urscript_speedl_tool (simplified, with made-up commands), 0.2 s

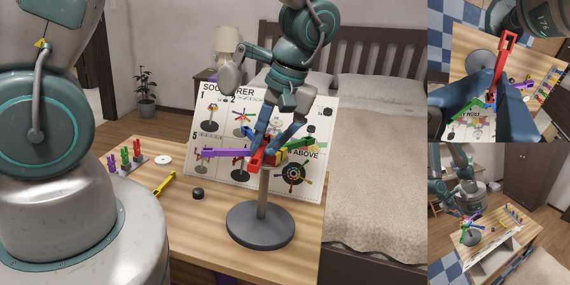R 96 290 568, -23 97 9, -91 -25 34, 11. Camera 543, 1 44 90, 100 -1 0

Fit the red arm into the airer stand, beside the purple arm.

speedl(in_tool([0.001, -0.006, 0.023, 0.01, -0.02, 0.03]), a=5)
rq_move(255)
